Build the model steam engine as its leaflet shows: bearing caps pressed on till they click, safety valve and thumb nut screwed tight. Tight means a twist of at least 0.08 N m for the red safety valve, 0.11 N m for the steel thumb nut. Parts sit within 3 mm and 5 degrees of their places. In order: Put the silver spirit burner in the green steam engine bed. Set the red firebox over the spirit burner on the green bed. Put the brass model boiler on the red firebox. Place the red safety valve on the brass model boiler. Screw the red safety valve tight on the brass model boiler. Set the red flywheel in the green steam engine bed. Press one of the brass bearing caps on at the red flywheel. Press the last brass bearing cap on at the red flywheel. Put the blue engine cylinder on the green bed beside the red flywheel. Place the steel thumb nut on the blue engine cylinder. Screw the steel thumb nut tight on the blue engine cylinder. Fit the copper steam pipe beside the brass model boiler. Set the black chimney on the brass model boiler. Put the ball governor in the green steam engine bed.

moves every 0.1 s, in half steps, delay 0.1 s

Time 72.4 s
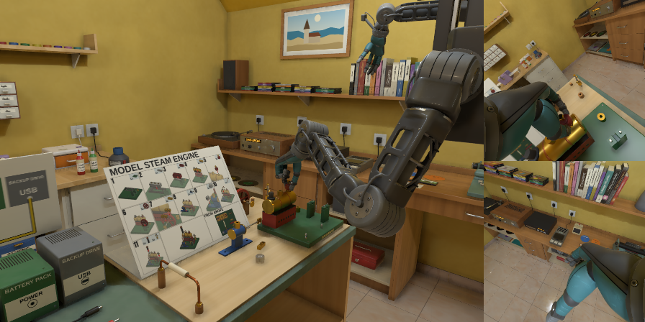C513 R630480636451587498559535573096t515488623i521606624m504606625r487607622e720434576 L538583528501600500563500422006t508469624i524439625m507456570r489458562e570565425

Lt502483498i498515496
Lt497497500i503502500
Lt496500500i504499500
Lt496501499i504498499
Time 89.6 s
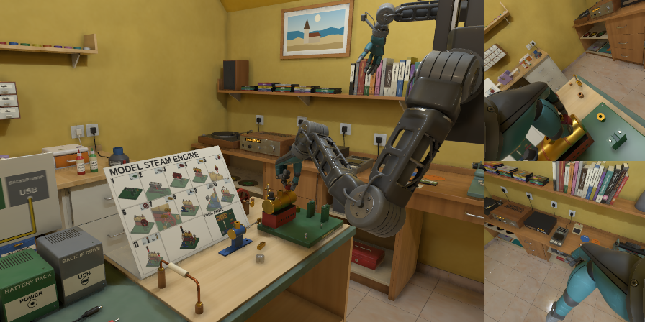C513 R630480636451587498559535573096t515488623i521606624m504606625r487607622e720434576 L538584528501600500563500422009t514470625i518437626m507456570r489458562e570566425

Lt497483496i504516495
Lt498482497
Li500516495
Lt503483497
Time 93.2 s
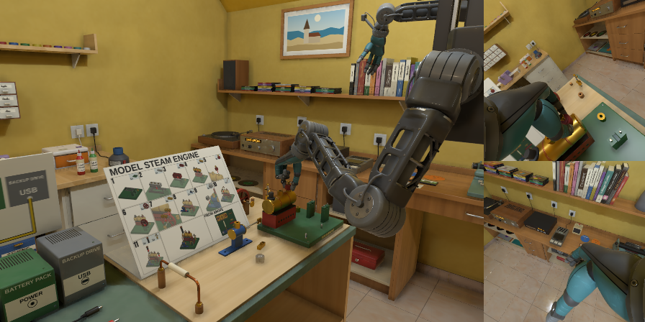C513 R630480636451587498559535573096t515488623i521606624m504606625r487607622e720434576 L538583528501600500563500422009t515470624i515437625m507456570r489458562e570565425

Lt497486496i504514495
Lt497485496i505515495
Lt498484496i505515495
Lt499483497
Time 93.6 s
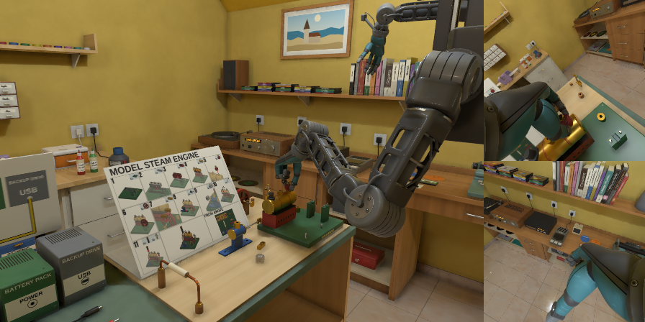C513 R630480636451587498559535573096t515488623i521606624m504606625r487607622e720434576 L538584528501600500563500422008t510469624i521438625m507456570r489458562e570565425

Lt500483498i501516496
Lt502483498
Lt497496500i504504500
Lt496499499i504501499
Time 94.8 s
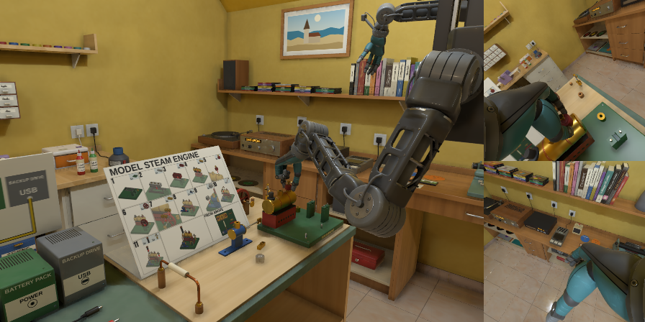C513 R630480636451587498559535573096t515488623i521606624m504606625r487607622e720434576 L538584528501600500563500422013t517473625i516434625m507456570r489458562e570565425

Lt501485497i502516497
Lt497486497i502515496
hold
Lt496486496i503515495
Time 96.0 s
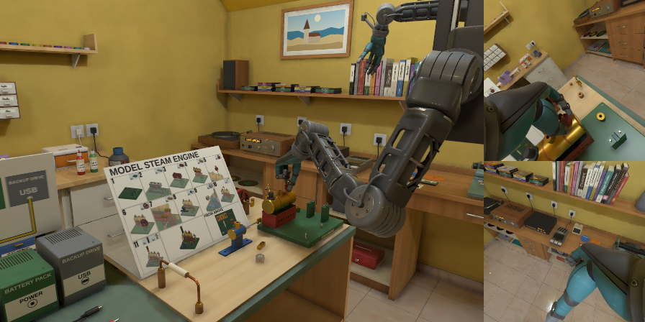C513 R630480636451587498559535573096t515488623i521606624m504606625r487607622e720434576 L538584528501600500563500422002t504465625i528441625m507456570r489458562e570565425

Lt496502500i504498500
Lt501504500i499495500
Lt509507500i492493500
Lt515507500i486493500
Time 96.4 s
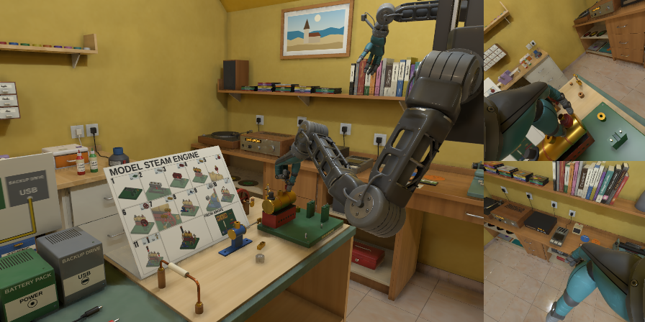C513 R630480636451587498559535573096t515488623i521606624m504606625r487607622e720434576 L537584528501600500563500422008t504470625i528437625m507456570r489458562e570565425

Lt514505500i486496500
Lt509498499i492502499
Lt503490498i498510498
Lt501485497i502516497
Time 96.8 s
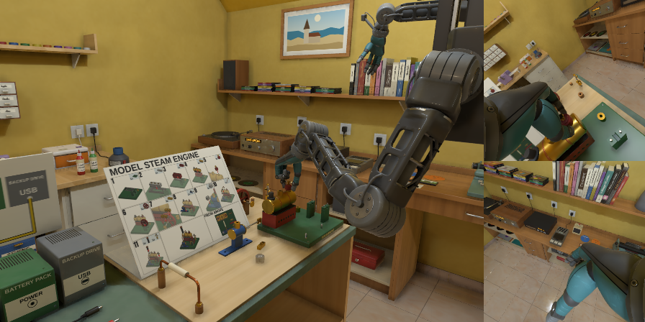C513 R630480636451587498559535573096t515488623i521606624m504606625r487607622e720434576 L537584528501600500563500422011t517471624i515435625m507456570r489458562e570565425

Lt497487497i502515497
Lt497487497i503515496
hold
Lt497486496i504515495
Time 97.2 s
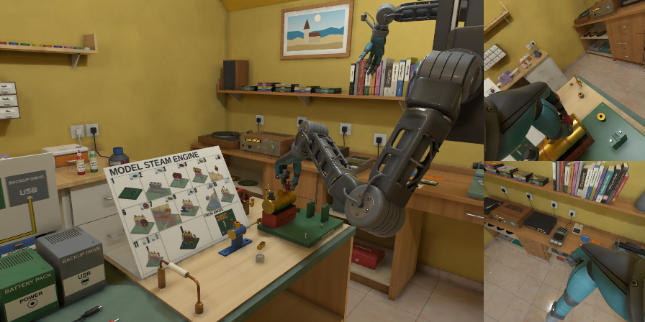C513 R630480636451587498559535573096t515488623i521606624m504606625r487607622e720434576 L538583528501600500563500422009t515470625i516436626m507456570r489458562e570565425

Lt497485496i504515495
Lt497484496i504516495
Lt499483497i503516495
Lt500483497
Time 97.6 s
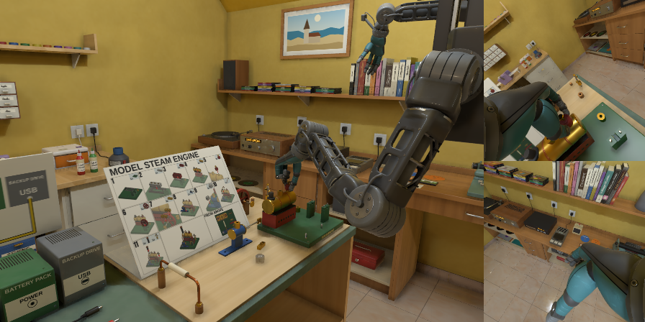C513 R630480636451587498559535573096t515488623i521606624m504606625r487607622e720434576 L538584528501600500563500422006t508468624i524439625m507456570r489458562e570565425

Lt502483497i499516495
Lt497497500i503503500
Lt496499500i504500500
Lt496501500i505498500
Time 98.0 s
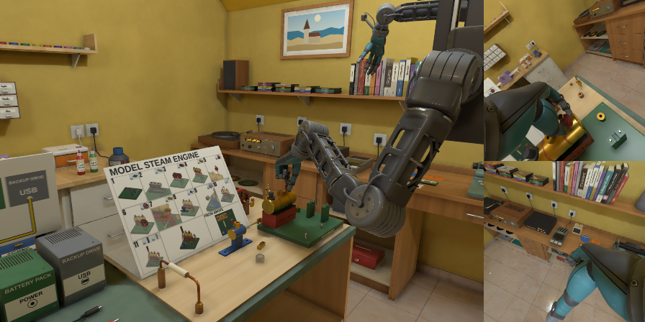C513 R630480636451587498559535573096t515488623i521606624m504606625r487607622e720434576 L538584528501600500563500422003t502466625i529441626m507456570r489458562e570565425

Lt499503500i501496500
Lt506507500i495494500
Lt513508500i488493500
Lt515506500i485495500
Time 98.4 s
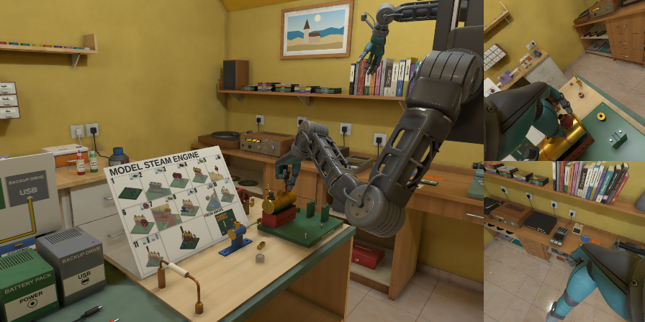C513 R630480636451587498559535573096t515488623i521606624m504606625r487607622e720434576 L537584528501600500563500422011t506472625i525435626m507456570r489458562e570565425

Lt512501499i490500499
Lt506493499i496507499
Lt502486497i501514497
Lt500485497i502516496
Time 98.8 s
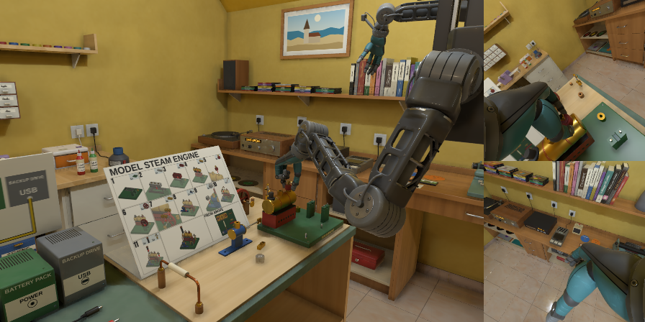C513 R630480636451587498559535573096t515488623i521606624m504606625r487607622e720434576 L538584528501600500563500422010t517471624i515435625m507456570r489458562e570565425

Lt497487497
Lt497487497i503515496
Lt496486497
Lt496485496i504515495
Lt496484496i504516495
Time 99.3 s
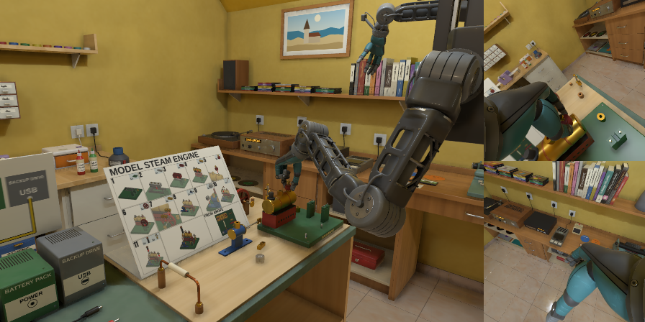C513 R630480636451587498559535573096t515488623i521606624m504606625r487607622e720434576 L538583528501600500563500422009t514470625i517436626m507456570r489458562e570565425

Lt497483496i504516495
Lt499482497i503516495
Lt501483497i500516495
Li498515495
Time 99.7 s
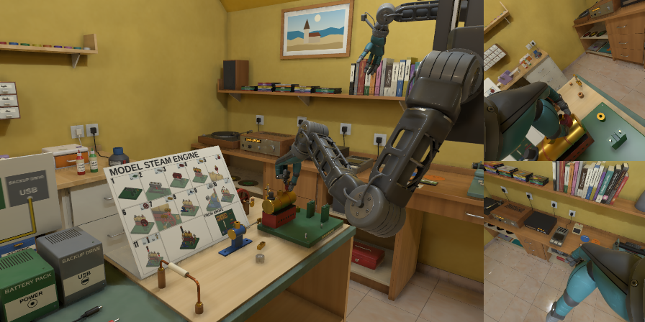C513 R630480636451587498559535573096t515488623i521606624m504606625r487607622e720434576 L538584528501600500563500422004t505467624i526440625m507456570r489458562e570565425

Lt497499500i502501500
Lt496502500i504498500
Lt497503500i503497500
Lt503506500i498494500
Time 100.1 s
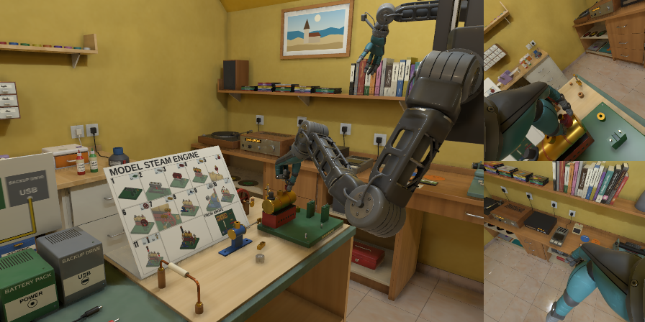C513 R630480636451587498559535573096t515488623i521606624m504606625r487607622e720434576 L538584528501600500563500423003t501466624i530441625m507456570r489458562e570565425

Lt510508500i490493500
Lt515507500i485494500
Lt513503500i487498500
Lt508496499i494504499
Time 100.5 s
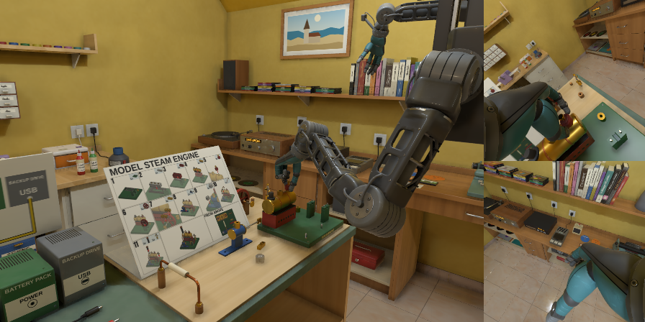C513 R630480636451587498559535573096t515488623i521606624m504606625r487607622e720434576 L537584528501600500563500422014t512474625i519433625m507456570r489458562e570565425

Lt503489498i499511498
Lt501485497i502515497
Lt497486497i502515496
Li503515496
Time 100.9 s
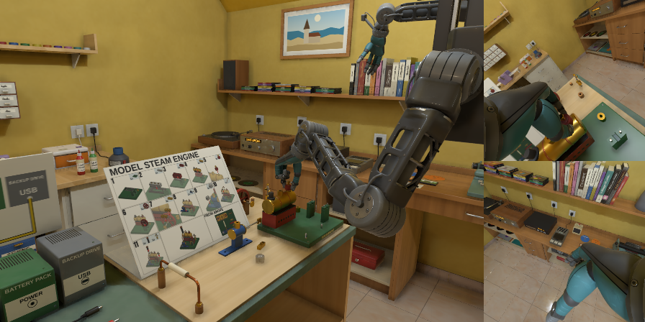C513 R630480636451587498559535573096t515488623i521606624m504606625r487607622e720434576 L538584528501600500563500422009t516470624i515436625m507456570r489458562e570565425

Lt497486497
Lt497486496i504515495
Lt497485496i505516495
L500502500t497484496
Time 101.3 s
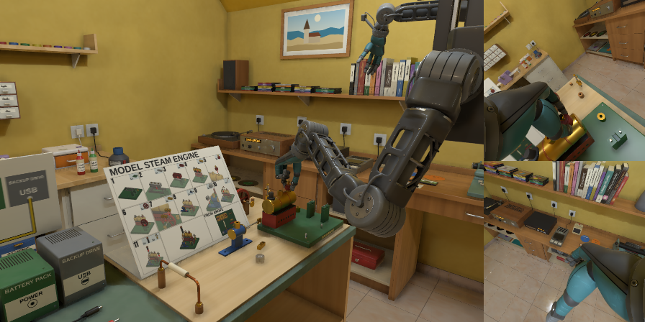C513 R630480636451587498559535573096t515488623i521606624m504606625r487607622e720434576 L538583528501600500563500423009t513470625i519437626m507456570r489458562e570565425

Lt497483497i503516495
Lt498482497i501516495
Li499516495
Lt502487498i499512497
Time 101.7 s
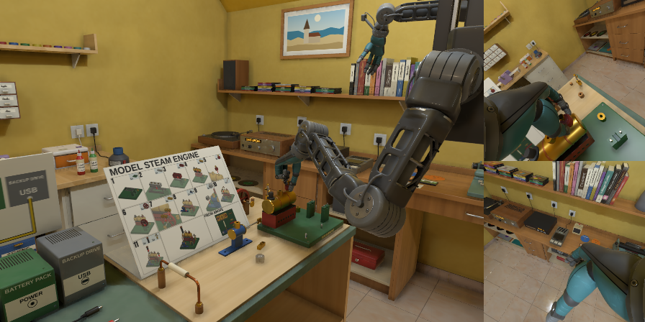C513 R630480636451587498559535573096t515488623i521606624m504606625r487607622e720434576 L538584528501600500563500423004t507467625i527441625m507456570r489458562e570566425

Lt498493499i500506499
Lt494499500i504499500
Lt493501499i504497500
Lt499504499i500494500
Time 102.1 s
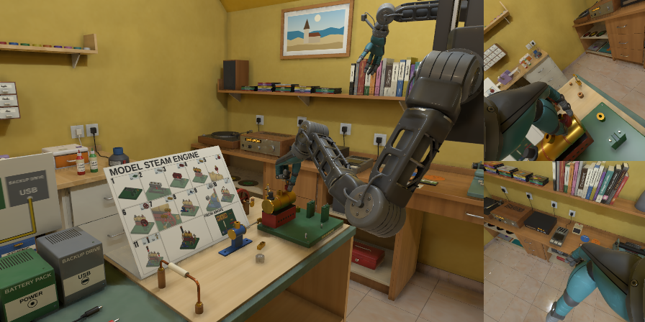C513 R630480636451587498559535573096t515488623i521606624m504606625r487607622e720434576 L538584528501600500563499423003t501467625i530441625m507456570r489458562e570566425

Lt507506499i493492500
Lt513507500i488493500
Lt513505500i488495500
Lt499499500i500500501m500500501
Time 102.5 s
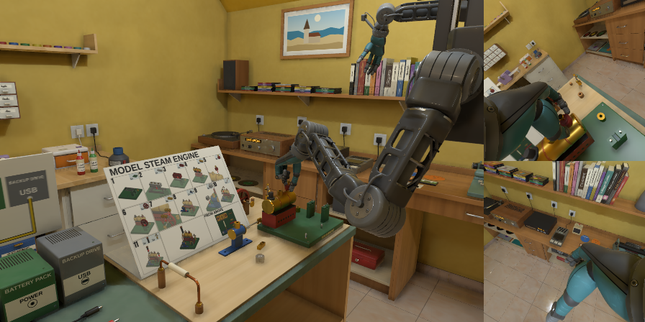C513 R630480636451587498559535573096t515488623i521606624m504606625r487607622e720434576 L538584528501600500563500422014t512473625i520433625m507456570r489458562e570566425

Lt502501499i497499500m500501504r501502504
Li497500500
Lt504502500
L500494500500492500500t502501500
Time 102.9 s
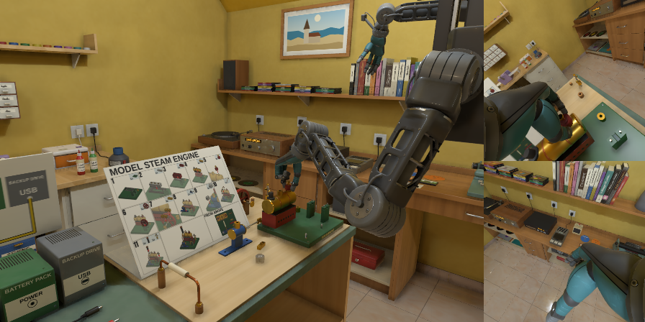C513 R630480636451587498559535573096t515488623i521606624m504606625r487607622e720434576 L538584528501600500563500422015t514474624i516432626m507457574r490460565e570566425

L498486500500484500500i499500500r500500501
L500480502500478500500
L498476502500476500500
L498476502500476500500
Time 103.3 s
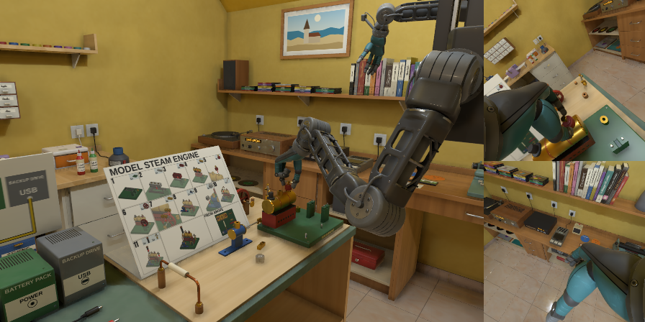C513 R630480636451587498559535573096t515488623i521606624m504606625r487607622e720434576 L537580528501600500574499432015t515474624i515432626m507457574r490460566e571567429

L498478502500478500500
L500488502500486500500
hold
hold
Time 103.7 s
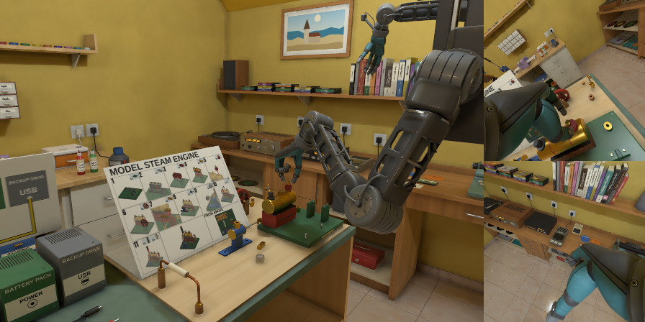C513 R630480636451587498559535573096t515488623i521606624m504606625r487607622e720434576 L537577528501600501580499441015t515474624i515432626m507457574r490460566e572567432

hold
Lt500504501i500494501m499500504
Lt500516502i501484502m499497520
Lt500528501i504473501m498477542
Lt501531498i505474499m500445545
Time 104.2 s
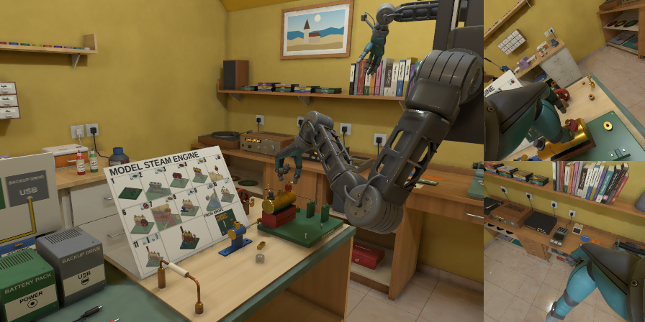C513 R630480636451587498559535573096t515488623i521606624m504606625r487607622e720434576 L537577528501600501580499440038t515488626i516416628m505454595r490460566e572567432

Lt501522497i506479497m501447530
Lt500513497i505488497m502464510
Lm501483500
Lm500491499
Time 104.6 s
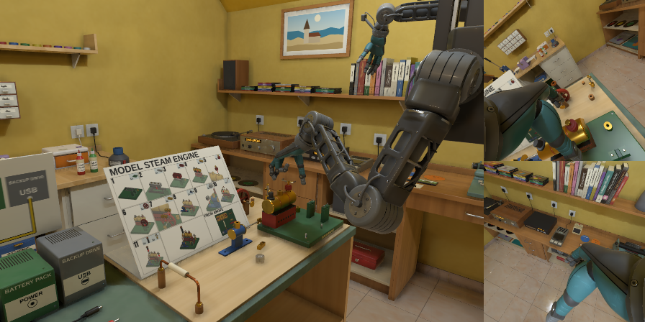C513 R630480636451587498559535573096t515488623i521606624m504606625r487607622e720434576 L537577528501600501580499440096t515511623i523396625m506400626r490460566e572567432

Lt500495501i501503501m500504500
L500502500t500483501i501511500m500513500
L500506500
L500508500t500487500i500509499m500512500
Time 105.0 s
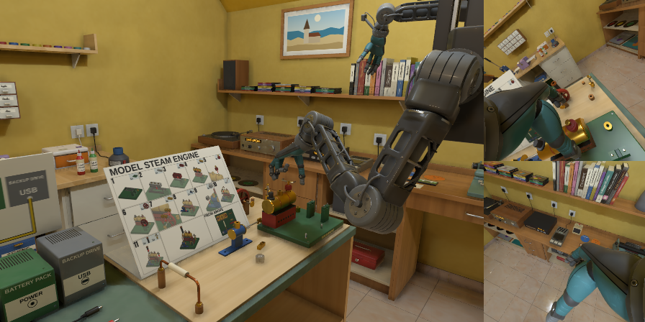C513 R630480636451587498559535573096t515488623i521606624m504606625r487607622e720434576 L537578528501600501580500440076t515498624i524407626m506407625r490460566e572567432

L500508500t500488500i500510499m500512500
L500508500500500502500t500486500i500513500m500512500
L500508498t500486500i500513500m500512500
L500508498t500489500i500512500m500512500
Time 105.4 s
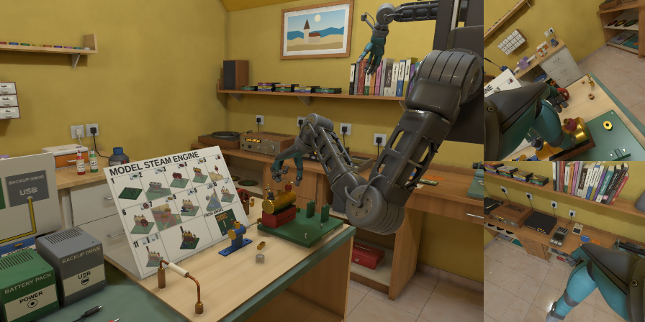C513 R630480636451587498559535573096t515488623i521606624m504606625r487607622e720434576 L537580528500600500580500440047t515483624i524420625m506421625r490460566e573568431

L500508500t500501500i500501500m500501500
L500508502t501495499i500503500m500503499r500500499
L500508500t500501500i500502500m500501500r499500500
L500508500t501494499i499505499m500505499r500500499
